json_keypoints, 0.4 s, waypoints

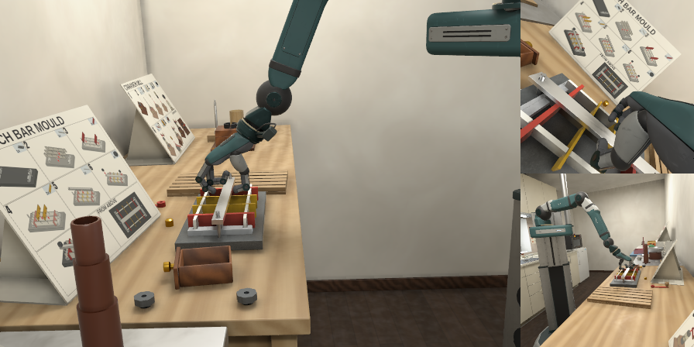R 356 551 66, -1 2 -100, 52 85 1, 22, tips 16 21 106, 17 73 108, 6 43 74. Base. Camera -673 1006 412, 85 -45 -26, -48 -88 -5
{"arm": {"points": [357.5, 548.5, 185.5, 345.0, 533.1, 65.4, 366.8, 568.8, 65.8], "thumb": [16.3, 21.1, 106.4], "index": [16.5, 72.5, 107.8], "middle": [6.1, 43.2, 73.5]}, "base": [0.0, 0.0, 0.000]}

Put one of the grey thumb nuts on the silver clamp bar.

{"arm": {"points": [357.7, 548.2, 218.7, 345.4, 533.0, 98.5, 367.1, 568.6, 99.0], "thumb": [16.3, 21.2, 106.3], "index": [16.5, 72.8, 107.5], "middle": [6.1, 43.2, 74.4]}}
